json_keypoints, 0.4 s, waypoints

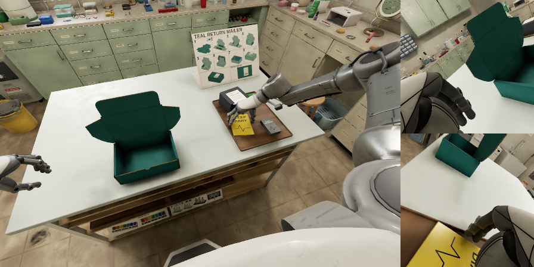R 604 -403 831, 0 2 -100, 30 95 2, 95, tips 9 -5 134, 26 107 136, 7 106 136, -11 43 71. L 497 364 963, 18 -20 -96, -84 48 -26, 26, tips 15 -29 135, 25 -72 135, 6 -71 135, -12 -72 131. Base. Head -19 51. Camera 127 -25 1452, 60 -20 -78, -32 -95 0
{"right": {"points": [604.5, -405.6, 950.7, 587.0, -458.4, 829.8, 621.8, -348.6, 831.7], "thumb": [9.5, -5.0, 134.4], "index": [25.8, 106.6, 135.8], "middle": [6.8, 106.2, 135.6], "ring": [-10.6, 43.2, 71.4]}, "left": {"points": [475.3, 388.3, 1078.7, 477.6, 374.9, 957.3, 516.1, 352.8, 969.2], "thumb": [15.0, -29.4, 134.6], "index": [24.7, -71.9, 135.4], "middle": [6.2, -71.2, 135.1], "ring": [-11.6, -71.9, 130.8]}, "base": [0.0, 0.0, 0.000], "head": [-0.329, 0.887]}

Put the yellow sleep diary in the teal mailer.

{"right": {"points": [604.5, -405.2, 945.7, 586.0, -462.2, 824.8, 623.3, -344.6, 826.6], "thumb": [8.6, -9.6, 133.4], "index": [25.8, 112.4, 134.7], "middle": [6.8, 112.0, 135.6], "ring": [-10.7, 43.3, 71.0]}, "left": {"points": [475.5, 388.4, 1078.6, 477.7, 374.9, 957.2, 516.3, 352.9, 969.0], "thumb": [14.6, -29.5, 134.6], "index": [24.6, -72.3, 135.1], "middle": [6.2, -71.0, 135.0]}, "base": [0.2, 0.0, 0.000]}
